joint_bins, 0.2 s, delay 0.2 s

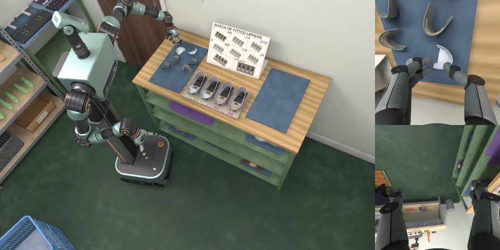R joints -21 9 140 7 -97 -67, 362 -253 201, 37 0 -93, 26 96 10, 126, tips 0 -75 146, 12 74 147, -12 74 147. L joints -35 76 70 106 -47 -61, 312 651 99, 19 -13 -97, -88 43 -23, 22, tips 0 20 145, 12 -18 147, -12 -19 147. Torso joints 910. Base. Camera 917 -906 1726, -21 46 -86, 97 19 -14

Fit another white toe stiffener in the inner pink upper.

128 128 128 128 128 128 255 128 128 128 128 128 128 128 128 128 140 119 119 119 121 121 44 128 128 128 128 128 128 128 128 128 128 128 128 128
